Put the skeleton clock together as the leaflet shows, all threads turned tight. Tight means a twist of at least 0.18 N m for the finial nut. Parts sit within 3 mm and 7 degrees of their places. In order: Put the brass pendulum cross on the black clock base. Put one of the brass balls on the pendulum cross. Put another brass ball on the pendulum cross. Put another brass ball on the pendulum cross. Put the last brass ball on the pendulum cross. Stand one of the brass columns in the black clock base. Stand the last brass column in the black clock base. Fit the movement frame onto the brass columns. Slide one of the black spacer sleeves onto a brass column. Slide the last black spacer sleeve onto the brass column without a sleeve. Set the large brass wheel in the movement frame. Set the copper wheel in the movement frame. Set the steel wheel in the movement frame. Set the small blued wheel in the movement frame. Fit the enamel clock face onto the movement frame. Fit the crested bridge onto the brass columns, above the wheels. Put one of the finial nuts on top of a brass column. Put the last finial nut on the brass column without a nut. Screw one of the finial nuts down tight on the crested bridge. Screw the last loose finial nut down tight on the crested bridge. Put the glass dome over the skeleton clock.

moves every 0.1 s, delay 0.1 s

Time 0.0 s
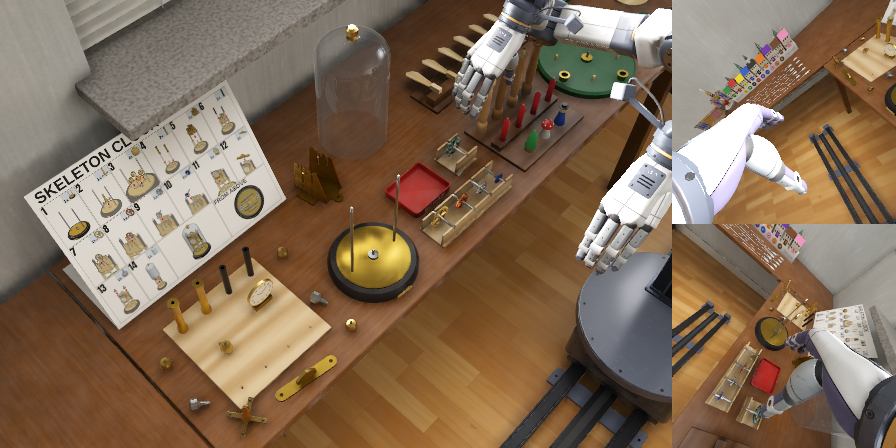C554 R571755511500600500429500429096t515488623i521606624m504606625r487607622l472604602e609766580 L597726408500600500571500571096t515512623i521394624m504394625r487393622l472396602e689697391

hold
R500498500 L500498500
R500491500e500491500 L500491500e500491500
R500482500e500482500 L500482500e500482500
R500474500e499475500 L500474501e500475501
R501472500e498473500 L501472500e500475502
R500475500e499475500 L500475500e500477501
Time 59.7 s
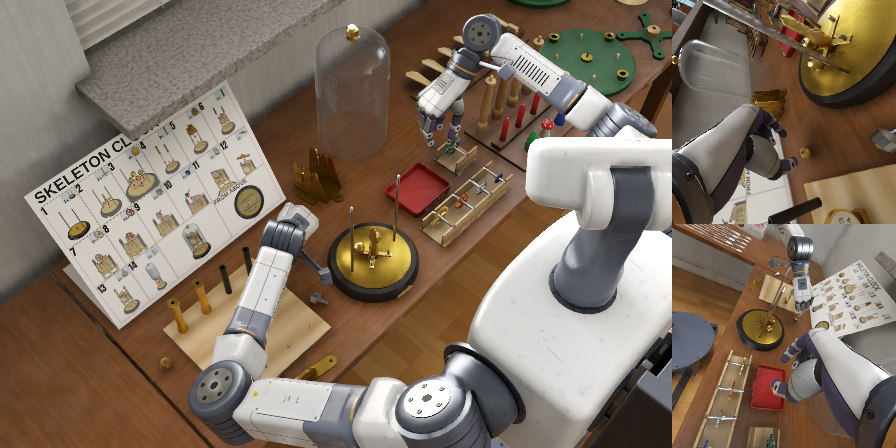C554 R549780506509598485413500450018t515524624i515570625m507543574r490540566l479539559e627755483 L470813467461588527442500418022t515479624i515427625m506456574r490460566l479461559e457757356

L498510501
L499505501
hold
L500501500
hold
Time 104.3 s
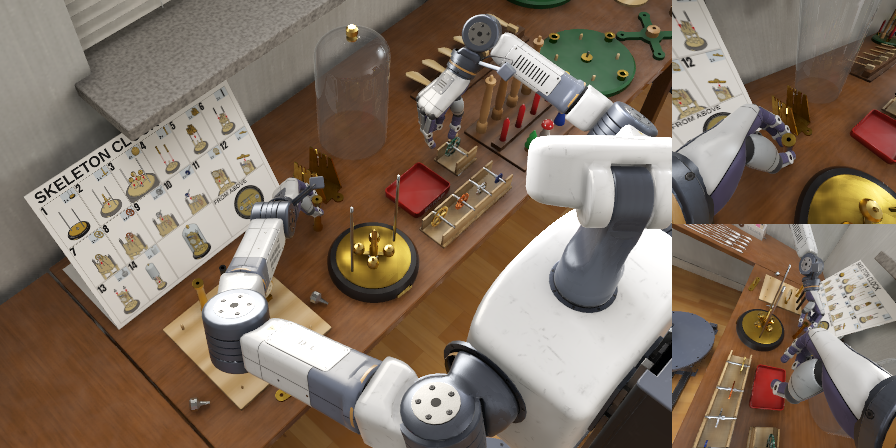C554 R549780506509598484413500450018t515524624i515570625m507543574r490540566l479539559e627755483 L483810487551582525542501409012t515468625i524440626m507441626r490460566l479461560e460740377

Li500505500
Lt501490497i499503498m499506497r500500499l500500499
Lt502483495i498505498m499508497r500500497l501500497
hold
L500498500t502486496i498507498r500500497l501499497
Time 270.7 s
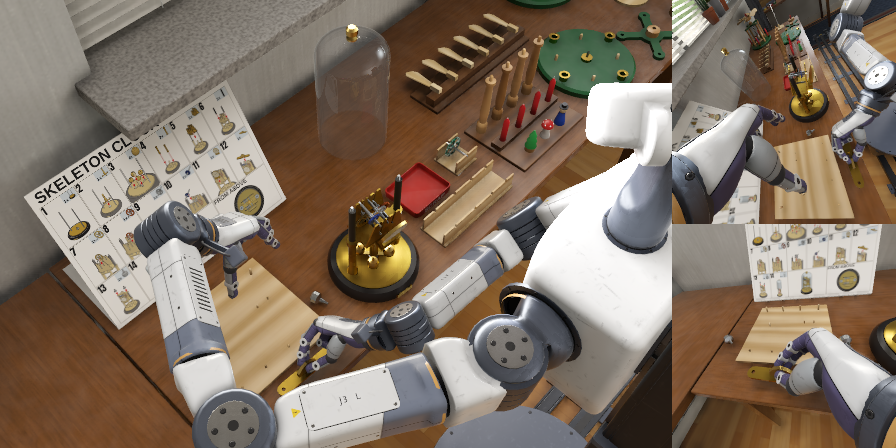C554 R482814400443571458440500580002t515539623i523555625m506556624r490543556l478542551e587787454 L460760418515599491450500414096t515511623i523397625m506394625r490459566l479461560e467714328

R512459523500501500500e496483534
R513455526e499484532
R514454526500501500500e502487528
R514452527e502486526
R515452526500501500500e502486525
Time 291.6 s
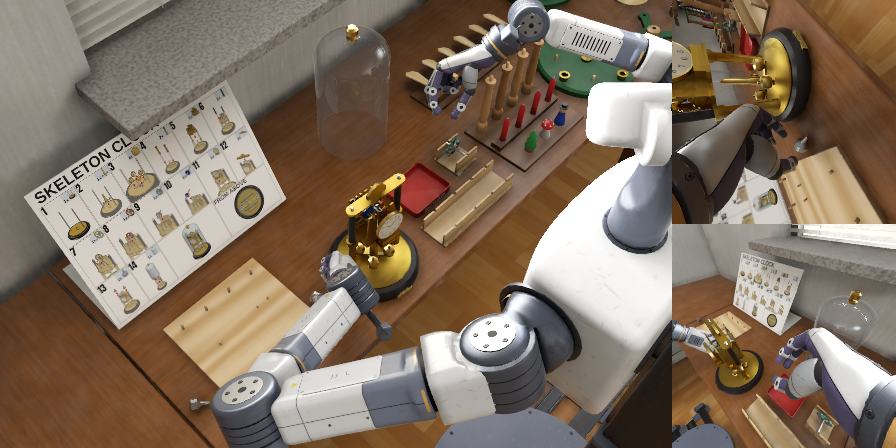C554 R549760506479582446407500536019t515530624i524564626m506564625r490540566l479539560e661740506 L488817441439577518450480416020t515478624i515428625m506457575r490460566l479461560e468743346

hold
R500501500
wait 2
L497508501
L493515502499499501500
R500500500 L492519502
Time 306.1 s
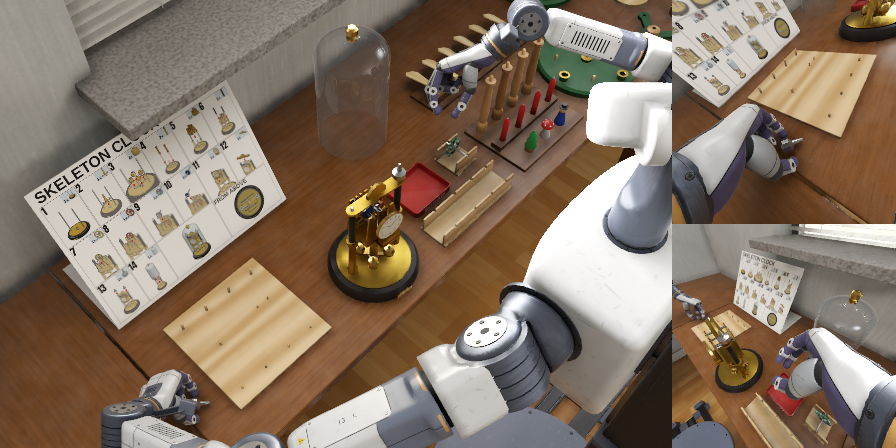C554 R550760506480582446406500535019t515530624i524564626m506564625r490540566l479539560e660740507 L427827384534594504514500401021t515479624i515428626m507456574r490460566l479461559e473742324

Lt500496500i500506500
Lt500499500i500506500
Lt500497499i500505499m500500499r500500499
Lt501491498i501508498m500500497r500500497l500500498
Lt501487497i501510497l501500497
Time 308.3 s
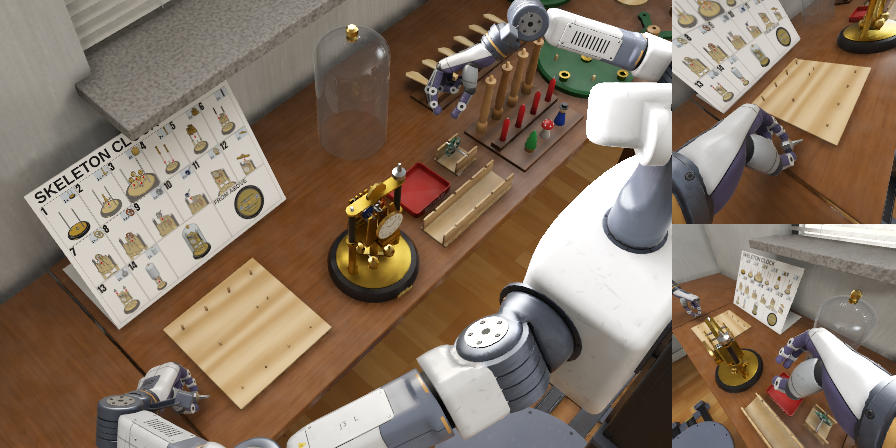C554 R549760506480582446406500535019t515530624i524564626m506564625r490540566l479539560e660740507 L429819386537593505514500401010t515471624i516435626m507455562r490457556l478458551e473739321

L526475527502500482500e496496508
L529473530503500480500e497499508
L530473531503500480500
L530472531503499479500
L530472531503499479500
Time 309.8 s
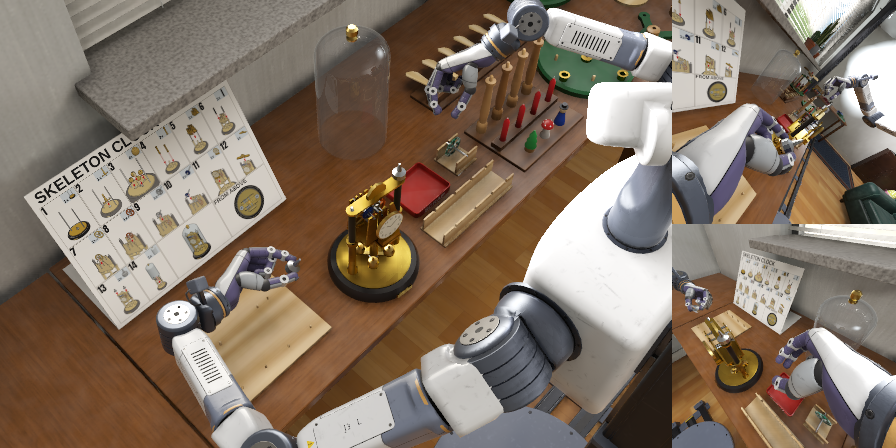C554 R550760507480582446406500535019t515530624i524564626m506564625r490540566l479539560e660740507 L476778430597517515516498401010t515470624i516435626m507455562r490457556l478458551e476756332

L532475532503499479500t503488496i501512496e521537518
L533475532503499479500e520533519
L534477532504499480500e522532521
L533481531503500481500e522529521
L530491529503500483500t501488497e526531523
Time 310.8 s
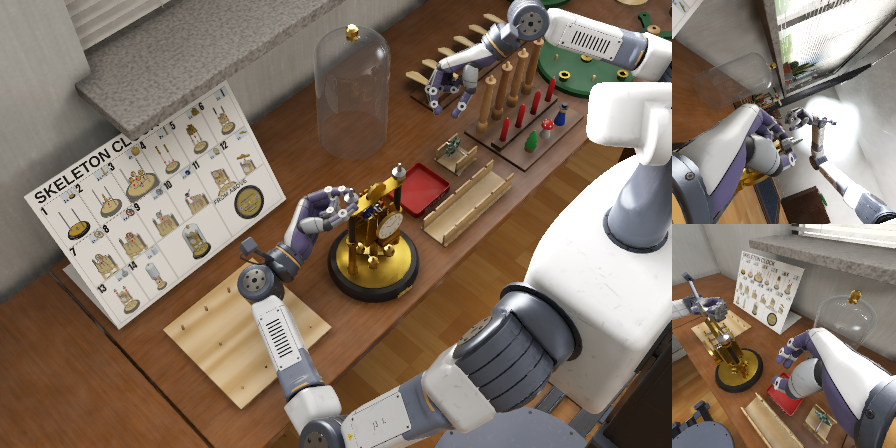C554 R550760507480582446406500535019t515530624i524564626m506564625r490540566l479539560e660740507 L501765455593466516516498401011t516471624i515435625m507455562r490457556l478458551e496783348

L500503500500500500500
L500501500
Lt500488497i502511497
hold
hold
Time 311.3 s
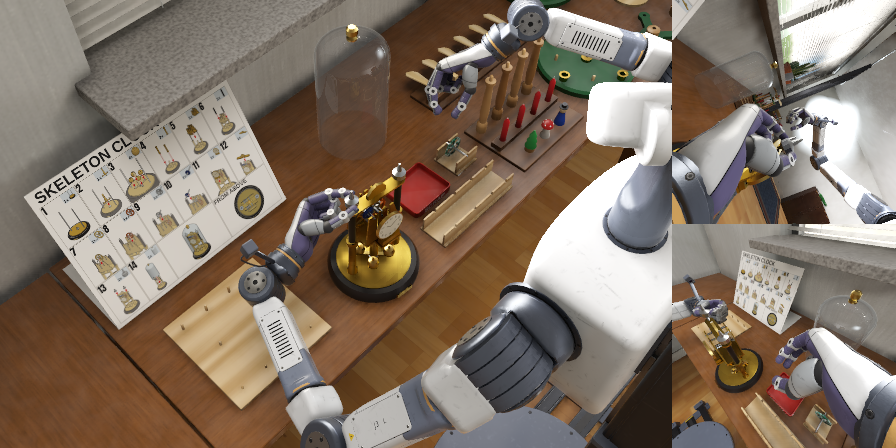C554 R550760507480582446406500535019t515530624i524564626m506564625r490540566l479539560e660740507 L501766455593466516516497401011t516471624i515435625m507455562r490457556l478458551e496784349

hold
L500501500501500500500
L500501500502500501500
L500501500502500501500
L500500500502500501500
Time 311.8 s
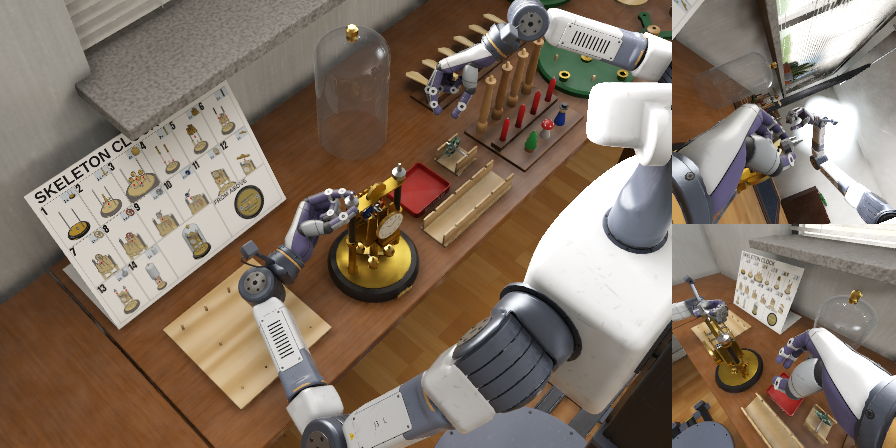C554 R550760506480582446406500535019t515530624i524564626m506564625r490540566l479539560e660740507 L501766455593466516516499401011t515471624i515435625m507455562r490457556l478458551e497784349

L500501500502500501500
L500501500502500501500
L500501500502500501500
L500500500502500500500
L500500499502500500500
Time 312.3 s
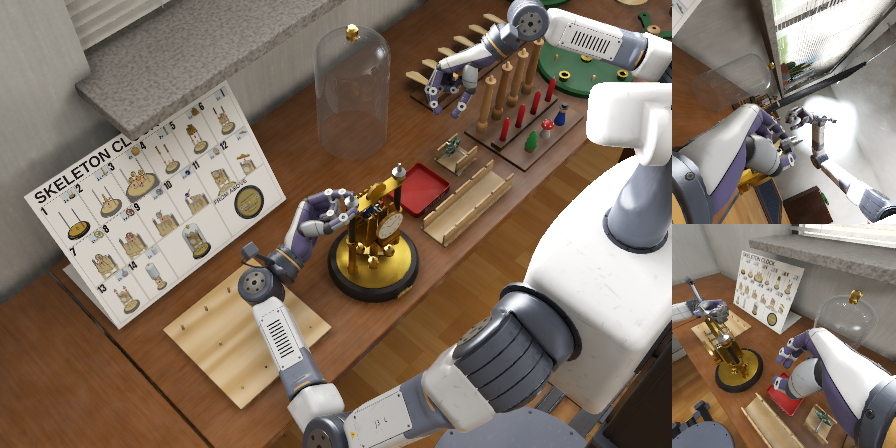C554 R550760506480582446406500535019t515530624i524564626m506564625r490540566l479539560e660740507 L501767455593467515516503401011t515471624i515435625m507455562r490457556l478458551e497784350

L500502499502500500500
L500503500
L500504500
L500504500
L501504500
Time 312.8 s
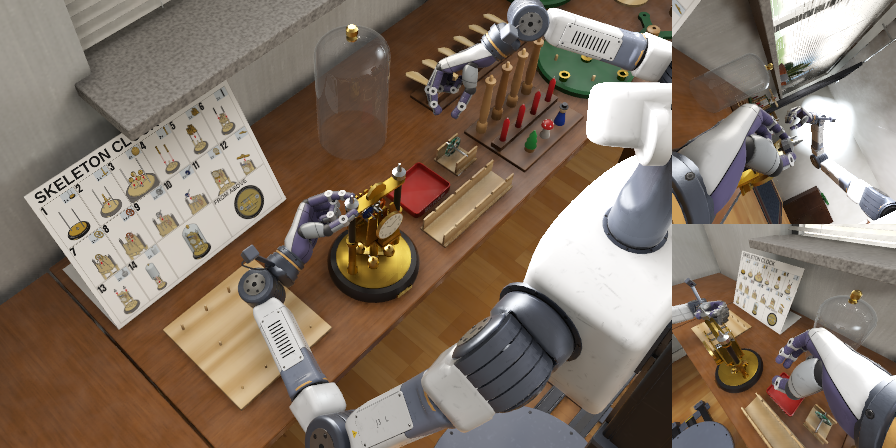C554 R550760507480582446406500535019t515530624i524564626m506564625r490540566l479539560e660740507 L501768454593467514516505401011t515471624i515435625m507455562r490457556l478458551e498785351

hold
L500501500
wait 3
R495499495501496501500t500493500i500507500m500507500 Lt500494499i501506499
R491498490503491502500 Lt499500500i500501500
R485497485505486503500 Lt500502500i500498500
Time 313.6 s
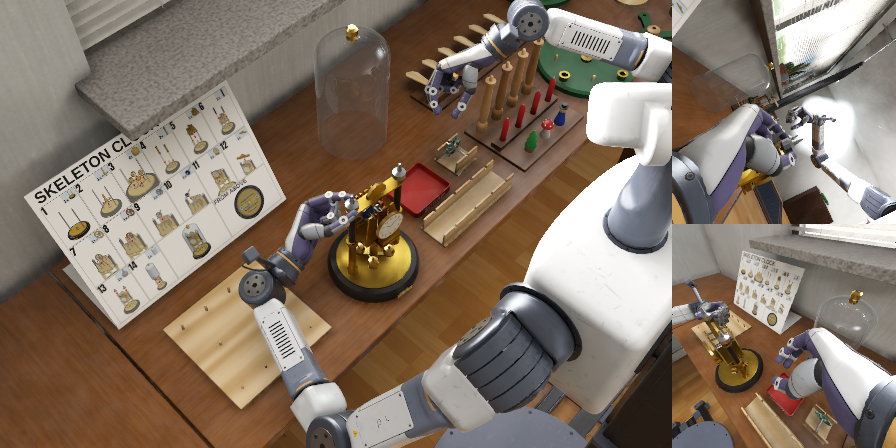C554 R549760506481582447406500534022t515528624i524565626m506565625r490540566l479539560e660740507 L501769454593467514516505401011t516471624i516435625m507455562r490457556l478458551e498785351

R483496482506485503500 Lt500504500i500496500
R482496480506483504500 Lt500506500i500494500m500501503r500501502l500501501
R482496479507482504500 Lt499505500m500501507r500503503l501502505
R481496479507482504500 L498499499m499501508r500502506l500501503
R481496479507482503500 L496497499m499500506r500501504l501502505
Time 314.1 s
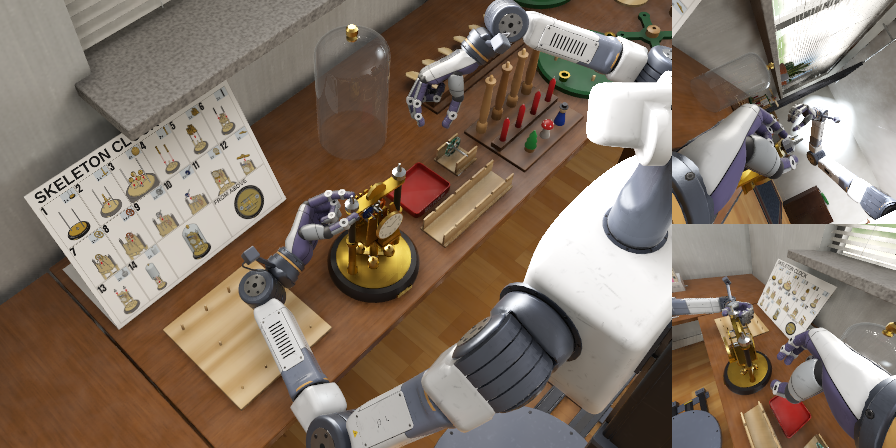C554 R542758498490586451401492508033t515523624i524571626m506571625r490540566l479539560e648745509 L501769454593467514516505401020t516477625i515429626m507456566r490459558l478459553e498785351

R481496479507482503500 L492495499m500500505l501501504
R481495478507482503500 L490493498m500500502r500500502
R481496478507482504500 L486490497500500501500m500500502r500500502l500500502
R481496478506482504500 L482487495499499502500r500500502
R481496479506482504500 L477483491498499506500r500500502l500500501
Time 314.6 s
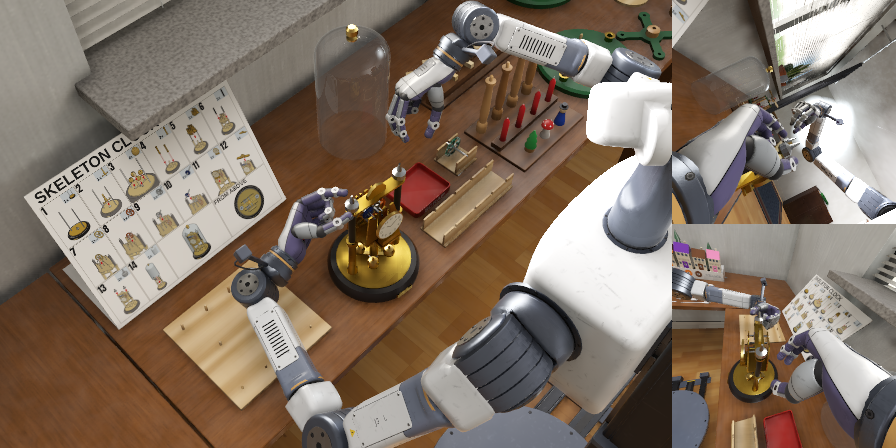C554 R533757487499592460404488476033t515523624i524571626m506571625r490540566l479539560e631747511 L498766454593467514516505401021t516478624i515428626m506457573r490460563l479461558e496784352

R481495479507483504500 L476483486497498511500m500500501r500500502
R482496478507483503500 L478483483496498516500
R482496478507482503500 L481485481494497518500e477474477
R482496478507482504500 L483485481494497518500e478472476
R482496479506482504500 L484486481494497518500
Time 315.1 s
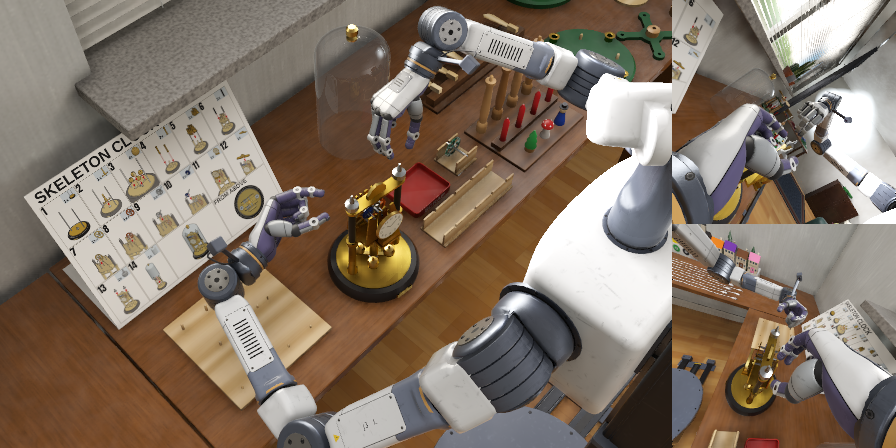C554 R523755477504596471416487447033t515523624i524571626m506571625r490540566l479539560e614746510 L487759447597487518519502402021t516478624i515428626m506457574r490460566l478461559e487775345

R482496479506482504500 L484486481495498519500
R482496478507482503500 L483485481494497519500
R482496478507482504500 L483485481494497519500
R482496478507482504500 L484485481494497519500
R482496479507483504500e468487489 L484486481495498519500
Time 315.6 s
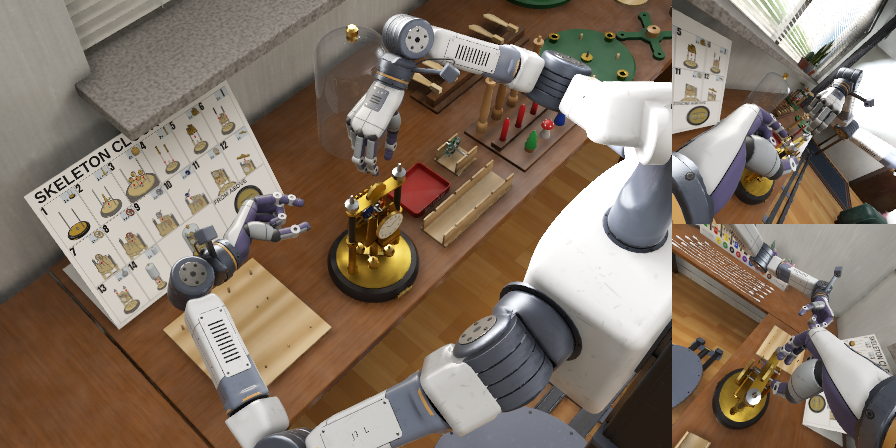C554 R514753467505599484438490423033t515523624i524571626m506571625r490540566l479539560e598742506 L479753438595520523523499403021t516478624i515428626m506457574r490460566l478461559e479762334

R482496479507483503500e469485488 L484486482495498518500
R483496479506483503500 L485486482494497519500
R484497479506483503500 L485486482494497519500
R486502482505486503500 L485486481494497519500
R489508486504489503500 L485486481495498518500
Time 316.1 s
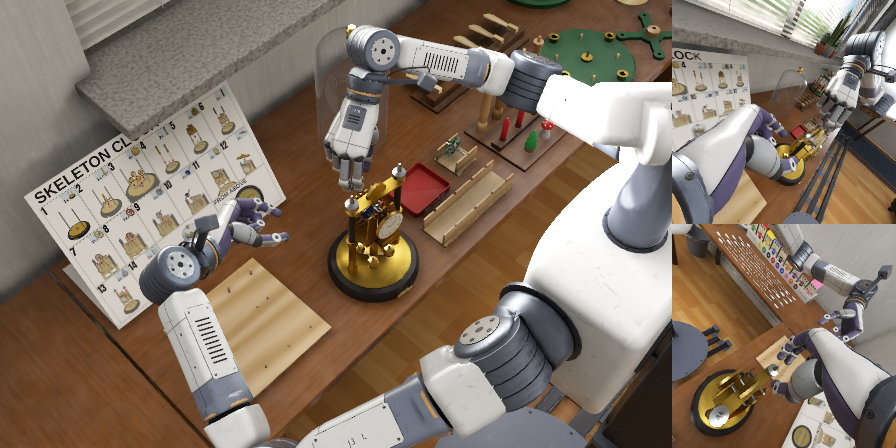C554 R506751458502600496463497407033t515523624i524571626m506571625r490540566l479539560e583736499 L470747429583551524528499404021t516478624i515428626m506457574r490460566l478461559e474749326

R494512493503494502500 L486487482495498518500
R498513498 L487487484495498517500
R500510501 L489488486495498516500
R500506501 L490491488496498513500
R500503500 L493494491497498509500
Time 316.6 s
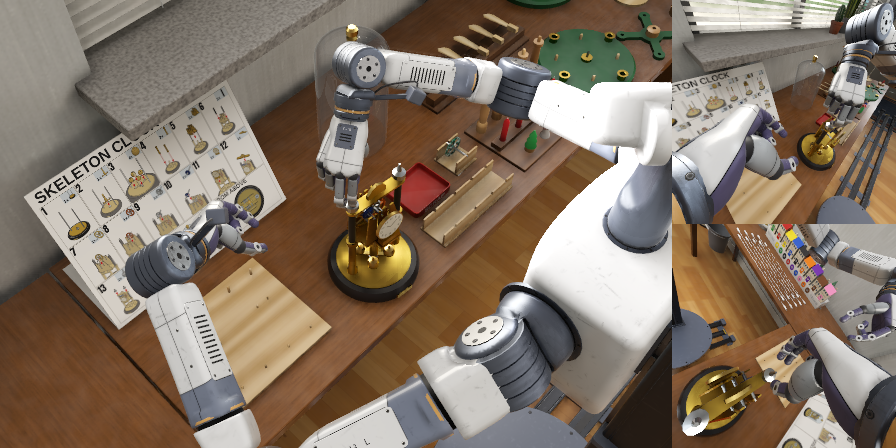C554 R503756454500600500473500404033t515523624i524571626m506571625r490540566l479539560e579737496 L463742421563575521532500405021t516478624i515428626m506457574r490460566l478461559e473739320

L495496494498499506500
L497498497499500504500
L499499499499500502500
hold
L500500499
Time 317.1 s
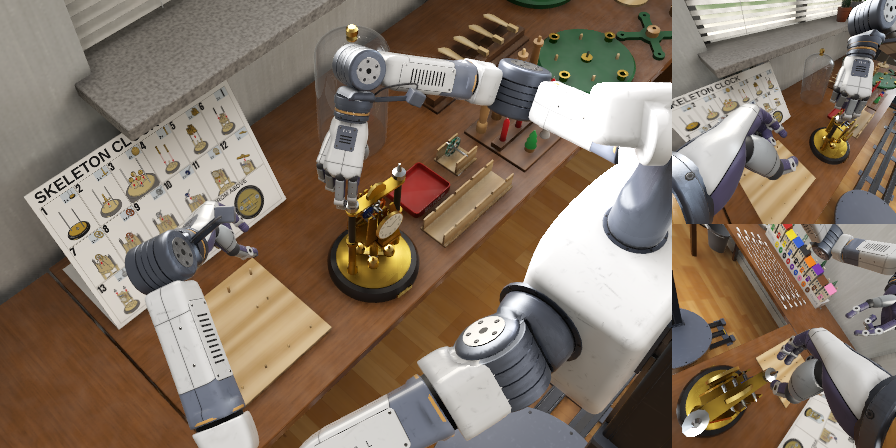C554 R503757454500600500473500404033t515523624i524571626m506571625r490540566l479539560e579738496 L460740418554582520534500406021t516478624i515428626m506457574r490460566l478461559e473736318

hold
hold
hold
R500508501
R500515502499499500500
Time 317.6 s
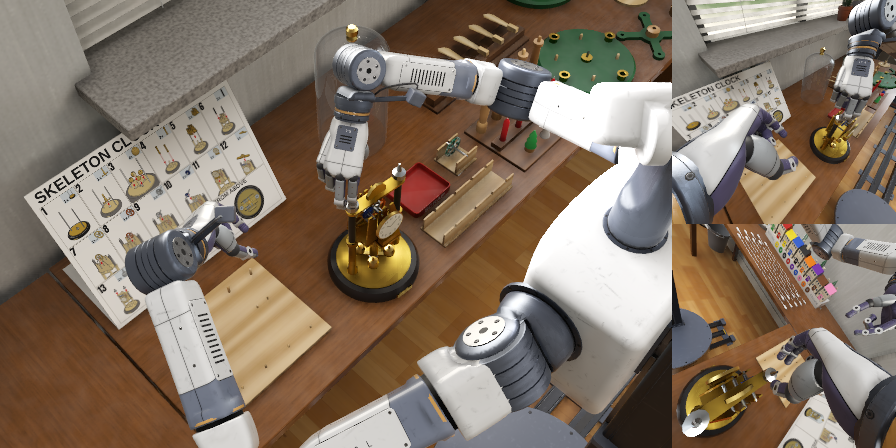C554 R503757454500600500473500404033t515523624i524571626m506571625r490540566l479539560e579738496 L460740418554582519534500406021t516478624i515428626m506457574r490460566l478461559e473736318

R501519502
R500516502
R500514500
R500510500
R500506500
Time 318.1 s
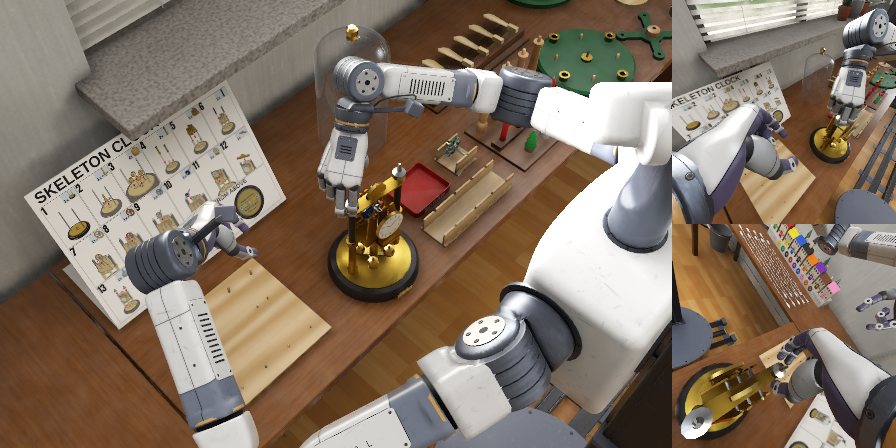C554 R503765455500600499474499403033t515523624i524571626m506571625r490540566l479539560e580742496 L460740418554582519534500406021t516478624i515428626m506457574r490460566l478461559e473736318

hold
hold
Rt500506500i500494500m500495500
hold
Ri500494500m500495500
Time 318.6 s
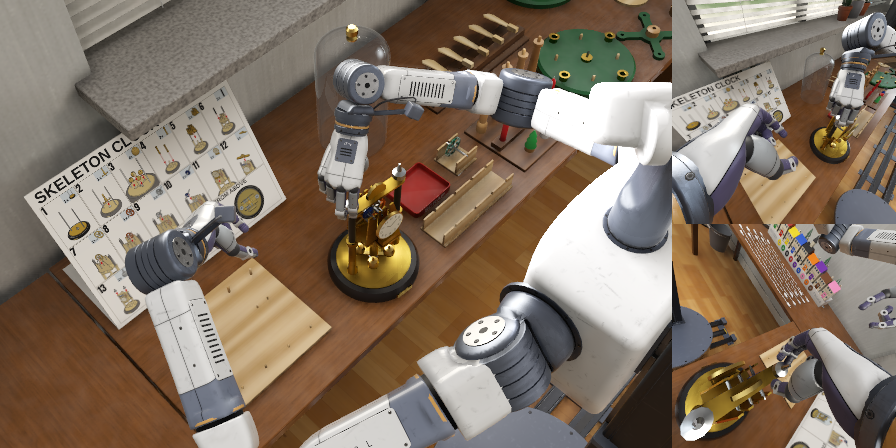C554 R503766455500600499474499403027t515526624i524568626m506568626r490540566l479539560e581743496 L460740418554582519534500406021t516478624i515428626m506457574r490460566l478461559e473736318

Rt500505500i500499500m500494500
Rt500504500m500494500
Rt500502499i500496499m500498499
Rt501508497i499492498m500496497r500500498l500501498
Rt501513496i499491498m500494497r500500497l501500497
Rl501500497
Rm500494498r500500497l501500497
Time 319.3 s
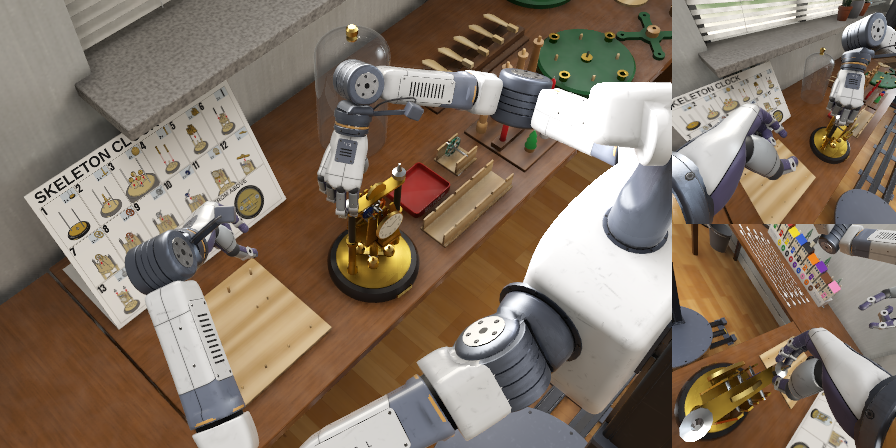C554 R503766455500600499474499403019t515530624i524564626m506564625r490540564l479539558e581743496 L460740418554582519534500406021t516478624i515428626m506457574r490460566l478461559e473736318

Rr500500497
Rl500500498
Rr500500497l500500498
hold
R500500500500511500500r499501497l500501498
R501500500501531500500
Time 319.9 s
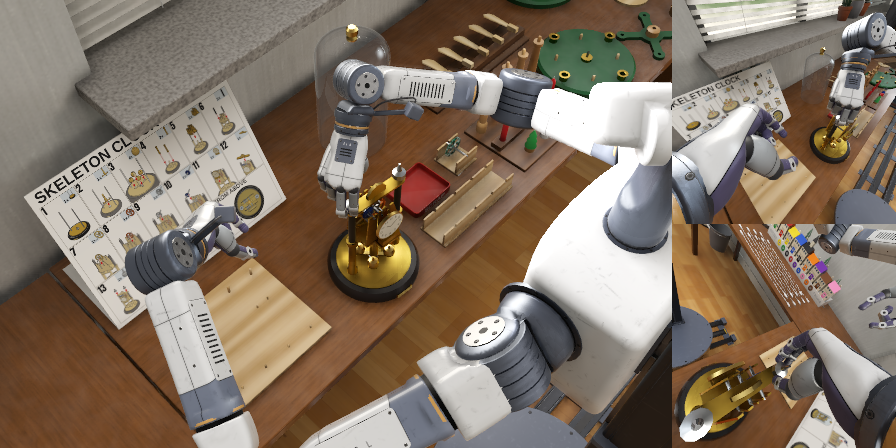C554 R503766455500600499474499403019t515530624i524564626m507564625r491540559l479539554e581743496 L460740418554582519534500406021t516478624i515428626m506457574r490460566l478461559e473736318

R501500501501548500500
R501500501500555500500t502512497r500501499l500501499e529503517
R500500500499555500500t503514496i498491497m499492497
R500500500500555500500t503515495i498490497m499491496r500501499l500501499
R500500500500555500500t503517495m499490496r500501499
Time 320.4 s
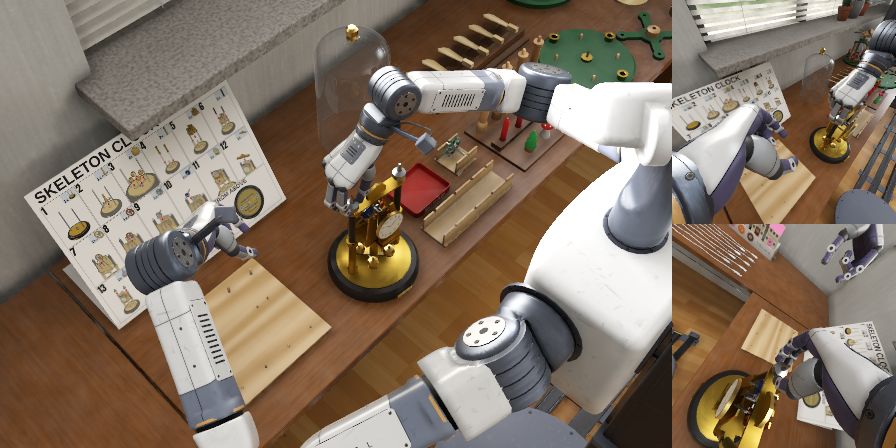C554 R503766455501600500417500445019t514531624i524564626m507564625r490541557l478541552e591745502 L460740418554582519534500406021t516478624i515428626m506457574r490460566l478461559e473736318

R500500500500556500500i498490497
R500500500500556500500m500491497r500501499
R499500500500556500500e471498483
R499500500500556500500e465477485
R499500500500556500500e463456488
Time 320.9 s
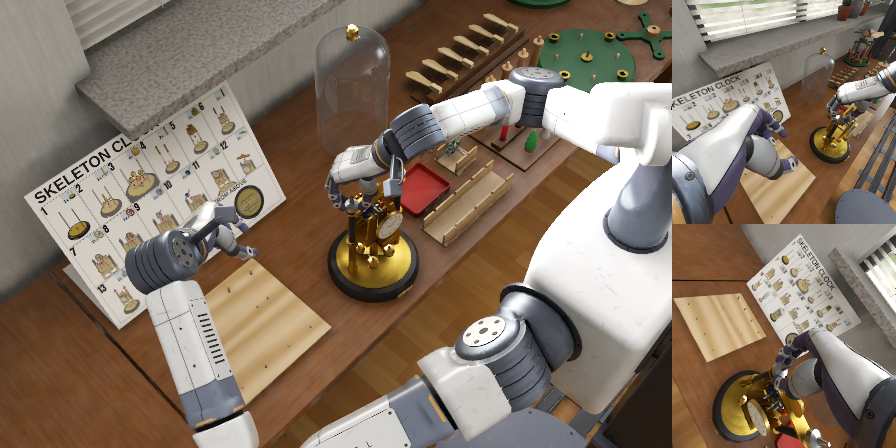C554 R503766454500600499406501534018t515530624i524564626m507564625r490543556l478542551e586745498 L460740418554582519534500406021t516478624i515428626m506457574r490460566l478461559e473736318

R499500500501556500500e461445485
R499500500501556499500e462446478 Le500497498
R500499501500544499500t501509498i499495499m500496499e471458479
R500499501500524500500t500501500i500501500m500501500e485471488
R500499501500496500500t500498500i500502500m500502500e502470504 Le500500500
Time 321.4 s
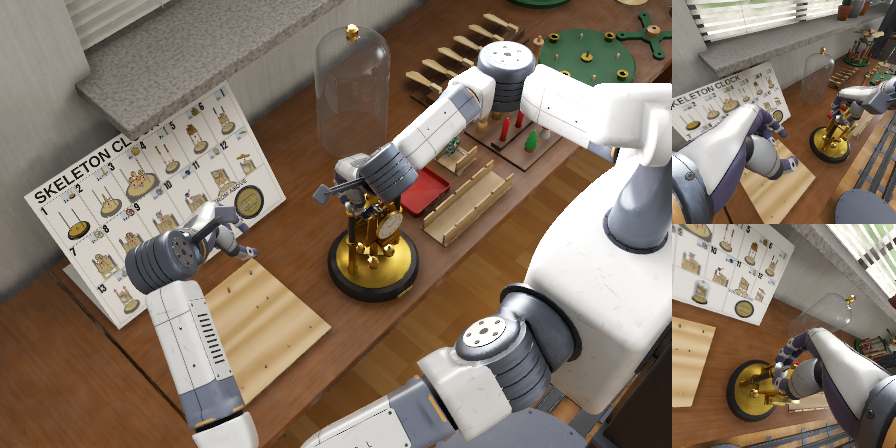C554 R503766454500600500468500595019t514530624i524563626m507563625r490543556l478542551e568723490 L460740417554582519534500406021t516478624i515428626m506457574r490460566l478461559e473736318

R500498501500470500500t501497500i500505500m500504500e519465519
R500497501499452500500t501496500m500504500
R501498500499445500500
R501499500499444500500i500502500r500500501l500500501 L500500501
R501500500500444500500i500501500r500500503l501498503
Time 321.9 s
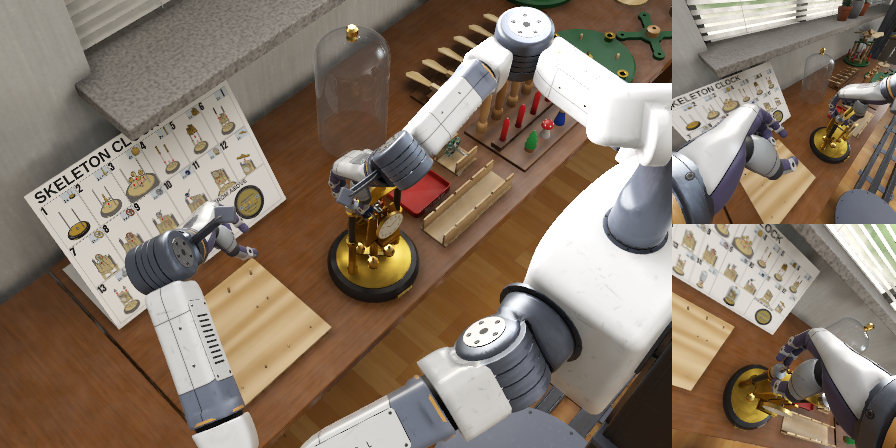C554 R503765455500600500429500571029t515525625i524568626m507568626r490543556l478542551e577712498 L460740418554582520534500406021t516478624i515428626m506457574r490460566l478461559e473736318

R500500500500445500500r500497505l501498505
R500500499499445501500r500498506l500499504
R500499499499448501500t500501500r500499503l500500502
R499499500499451501500r500500502l500500502
R499499501499452501500r500500502
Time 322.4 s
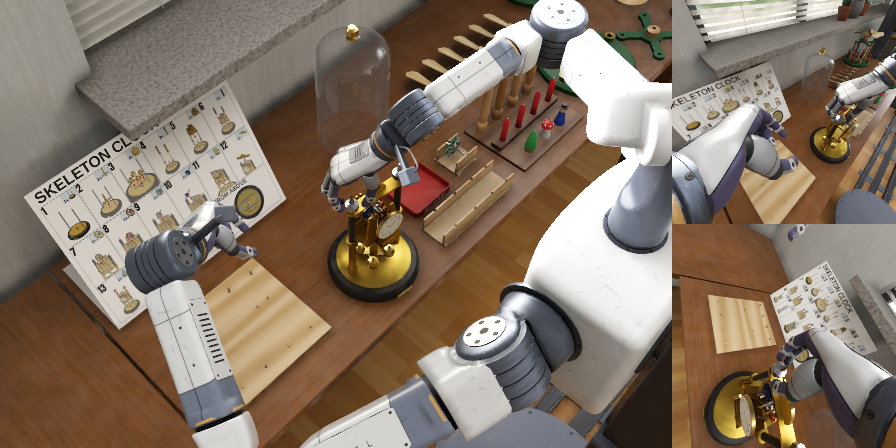C554 R503765455501600500401501488030t515524625i524569626m507569626r490540562l478540556e593715508 L460740418554582519534500406021t516478624i515428626m506457574r490460566l478461559e473736318

R499500500499453501500l500500502
R499500500499454501500r500500502l500500502e489528493
R499501500500452500500t500506500i500494500m500494500r500500502l501499502
R500503500500449500500
R500502499500456501500t500506500i500493500m500494500
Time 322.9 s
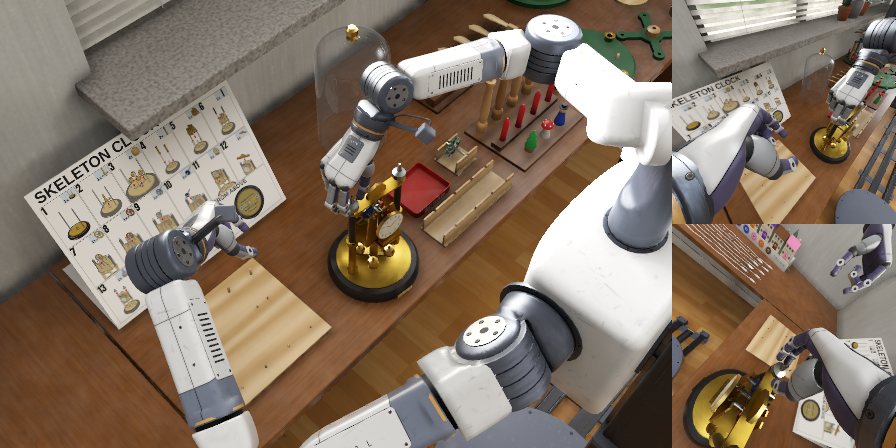C554 R503765455500600500439500421026t515526625i524568626m507567626r490540565l478539559e590725506 L460740418554582519534500406021t516478624i515428626m506457574r490460566l478461559e473736318

R500502499499476501500t500502500i500499499m500500499
R501501500500492500500t500508497i499496498m500496498l500500499
R501501501t501516495i499493498m499494497r500500497l500500498
Rt502520493i498490497m499490496l501500497
R500500500500504500500r500500497
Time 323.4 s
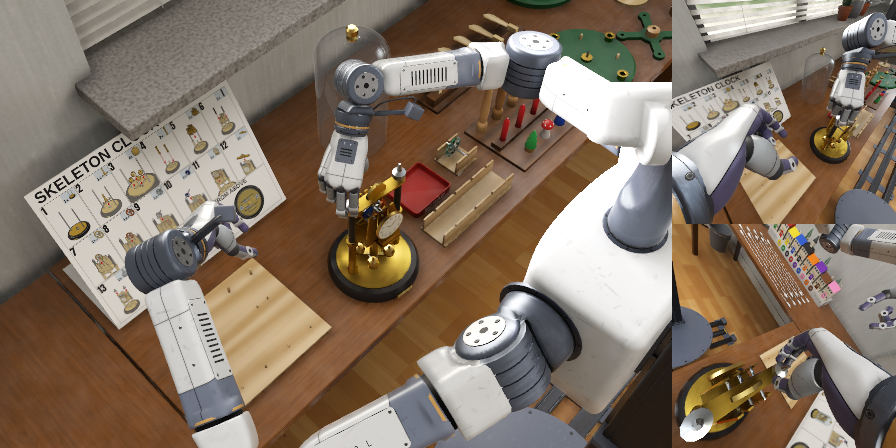C554 R503766455500600499474499403019t515530624i524564625m506565625r490540565l479539559e583728502 L460740418554582519534500406021t516478624i515428626m506457574r490460566l478461559e473736318

R500500500500521500500i498490497r500500497l501501497
R500500500501540500500m500491497
R501500500500549500500r500500497l500500498e529487518
R500500500500550501500r500500497l500500498
R500500500500548500500
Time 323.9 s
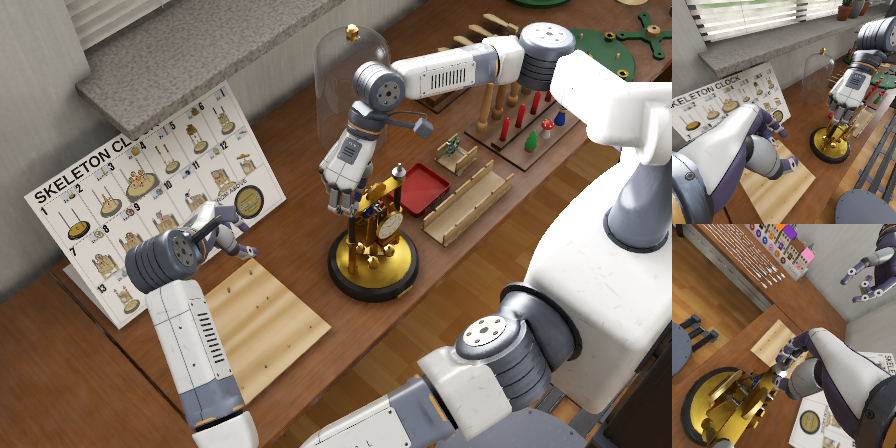C554 R503766455500600500436500423018t515531624i524564625m506564625r491540560l479540555e591726506 L460740418554582519534500406021t516478624i515428626m506457574r490460566l478461559e473735318

R500500500500548500500r499501498l500501498e507490504
R500500500499548500500
R500500500499550500500
R499500500500552500500r500501499l500501499
R499500500500554500500e470495484
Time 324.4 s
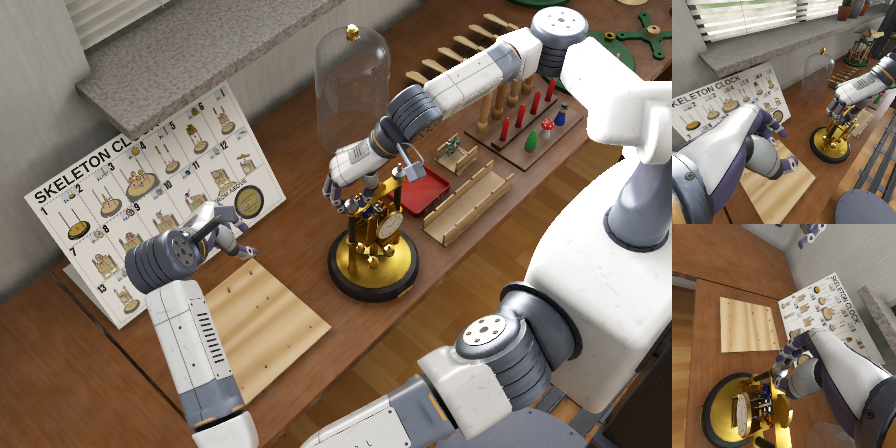C554 R503766455500600499400500493018t515531624i524564625m506564625r490541557l479540552e593721508 L460740418554582519534500406021t516478624i515428626m506457574r490460566l478461559e473735318

R499500500500555500500
R499500501500556500500t501518494r500501499l500501499
R499500501500556499500e457493468
R499500500500556499500e459473465 Le500502500
R499500500500549499500t501513496i499494498m500495498e466460467
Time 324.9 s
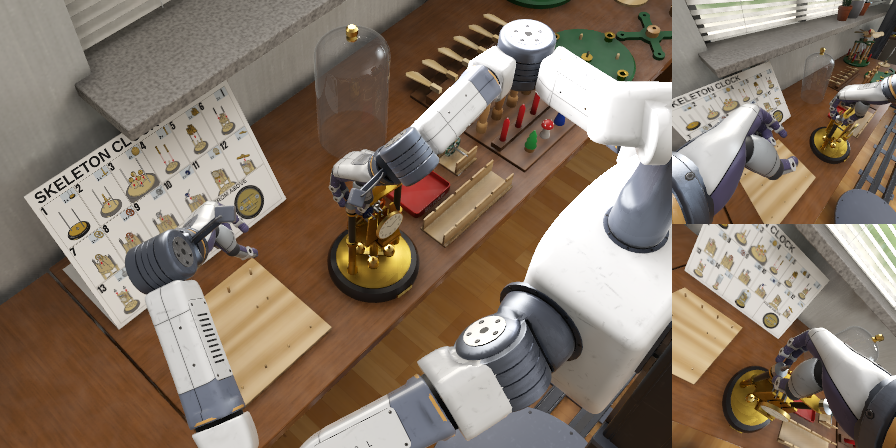C554 R503766454500600499434500575018t515530624i524563625m506563625r490542556l478542551e576719498 L460740418554582519534500406021t516478624i515428626m506457574r490460566l478461559e473735318

R499499501501530500500t501503500i500499500m500499500e480468478
R500499501500506500500t501499500i500502500m500501500e496476493
R500498501500477500500t501497500i500504500m500503500e514480511
R501497501499457499500t501497500i500505500m500504500
R501498501500447499500
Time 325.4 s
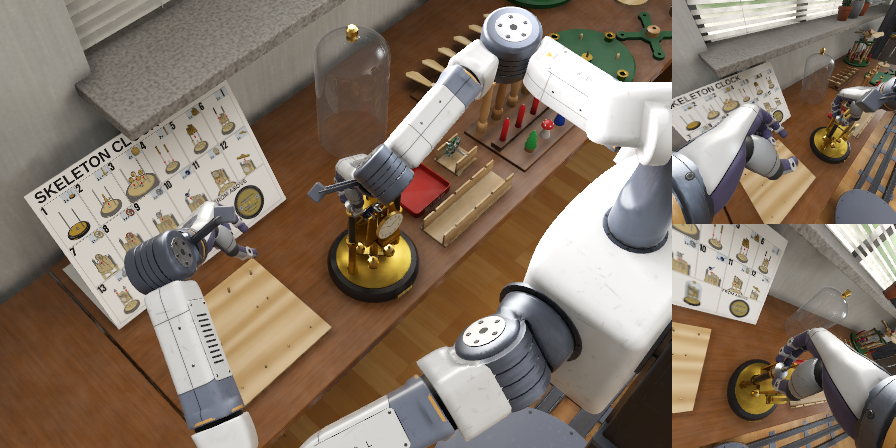C554 R503766454499600500463500593023t515527625i524565625m506565625r490542556l478542551e569705491 L460740418554582519534500406021t516478624i515428626m506457574r490460566l478461559e473735318

R501499501500444500500m500502500
R500500500500443501500r500500503l501498502
R500500500499444501500t500499500r500499504l501497504
R500500500499448500500r500498507l500499504
R500500500499450500500l500499503e525506514
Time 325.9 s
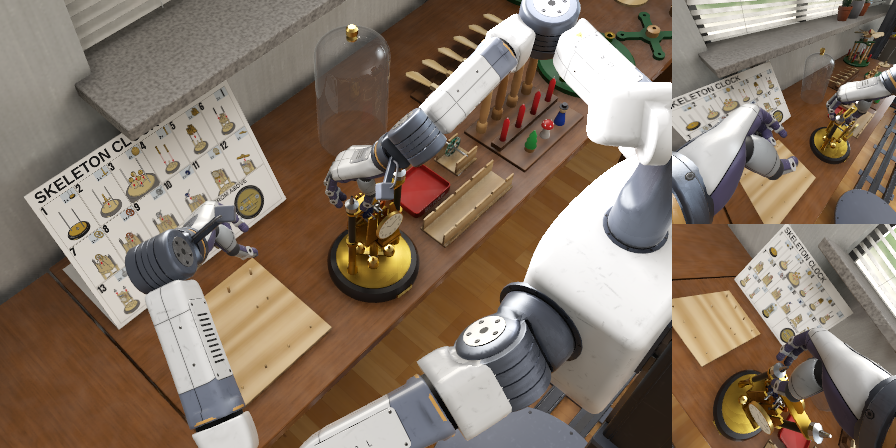C554 R503765455500600500404500527028t515525625i524569625m506568625r490542558l479540553e588706505 L460740418554582519534500406021t516478624i515428626m506457574r490460566l478461559e473736318

R500500500499453501500r500500504
R499499500499456501500r500500502l500500502
R499500501499457501500r500500502l500500502
R499499500500457501500r500500502e493535498
R500500500500455500500t500504500i500496500m500496500l501499503e486543493
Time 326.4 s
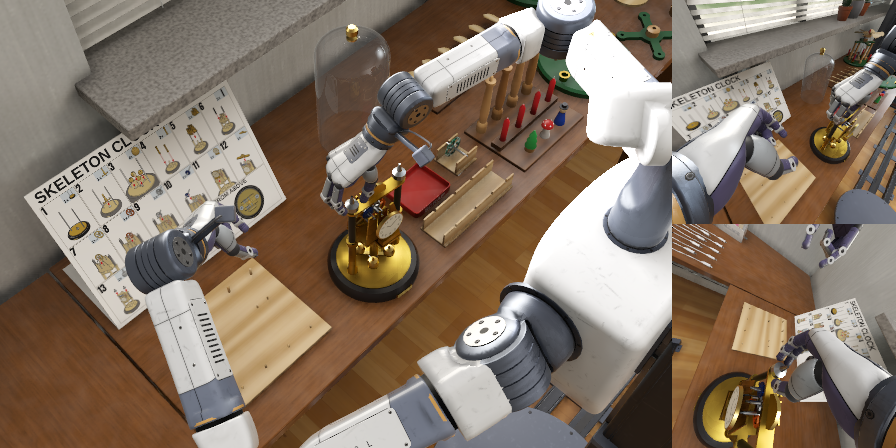C554 R503765455500600500413500452029t515525625i524569625m506568625r490540565l478540557e594711508 L460740418554582519534500406021t516478624i515428626m506457574r490460566l478461559e473736318

R500502500500452500500t500506500i500495500m500495500
R499503501500449500500t500506500i500495500m500495500
R500503500500462501500t500505500i500499500m500499500
R500502499500481500500t500502499i499497499m500498499
R501501500t501510497i499495499m500495498r500500498l500501498
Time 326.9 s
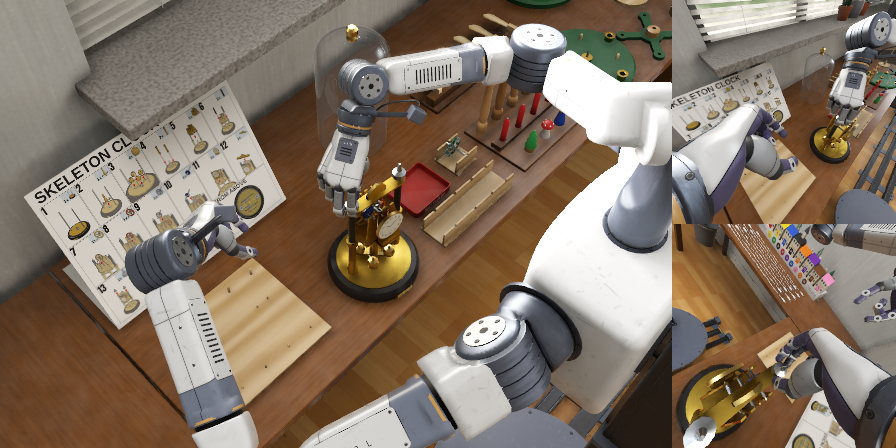C554 R502766455500600499470499405021t515529625i524565626m506565626r490540566l479539560e584726502 L460740418554582519534500406021t516478624i515428626m506457574r490460566l478461559e473736318

Rt501514495i499493498m500493497r500500497l501500497
Rt501513496l501500497
R500500500500508500500t501515496i499492498m500492497r500500497l501500497
R501500500501527500500t501514496r500500497e519491513
R501500500501544500500t501512497i499494499m500494498l500500498
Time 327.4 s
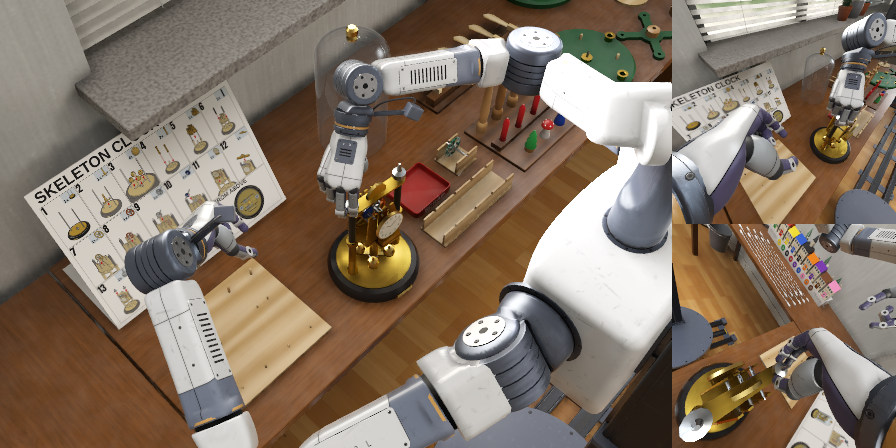C554 R503766455500600499471499404019t515530624i524564625m506564625r490540563l480539556e583726502 L460740418554582519534500406021t516478624i515428626m506457574r490460566l478461559e473736318

R501500500500549500500t502513496i498494498r500500497l500500498 L501499500
R500500500499548501500t503515495m500492497l500500498
R500500500500546501500t503517495i498492498r500500497l500501498
R500500500500545501500t503518494i499491497m500491496r499501498e505486503
R500500500500546500500l500501499
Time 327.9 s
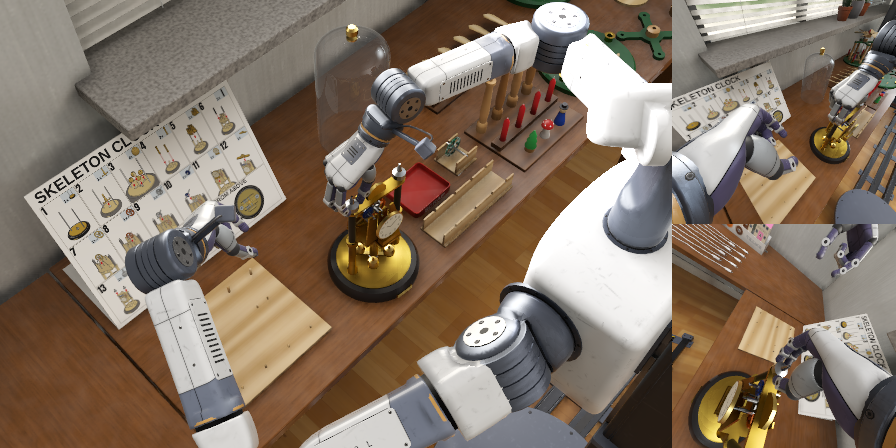C554 R503766455500600500413500450018t515531624i524564625m506564625r491540559l479539553e594718509 L460740418554582519534500406021t516478624i515428626m506457574r490460566l478461559e473736318

R500500500499549500500r500501499l500501499
R499500500500551500500
R499500500500553500500m499491497r500501499l500501499e471492484
R499499500500555500500
R499499500500556500500
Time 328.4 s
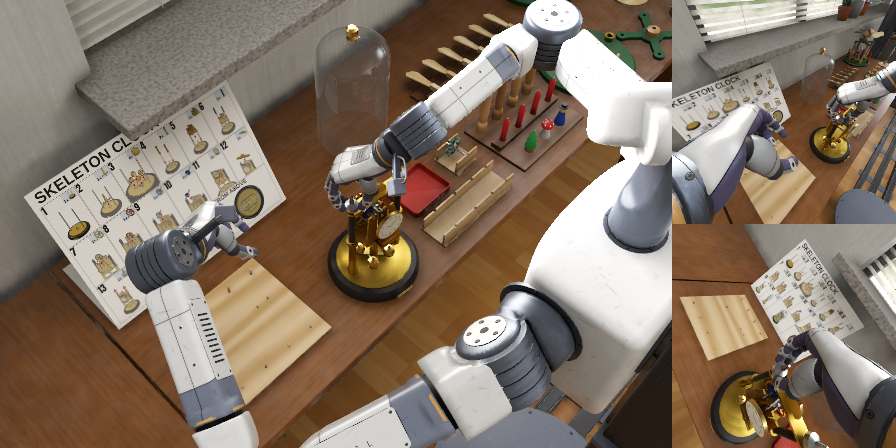C554 R503766455500600500404500529018t515531624i525564625m506563625r490541557l478541551e588714505 L460740418554582519534500406021t516478624i515428626m506457574r490460566l478461559e473736318

R498499500500556500500m500492497r500501499
R499500500500555499500e460490466
R499500500500549499500t502512497i499495499m500495498e466475466
R499499501501531499500t501503500i500499500m500499500
R499499501500506500500t500499500i500502500m500502500r500499501
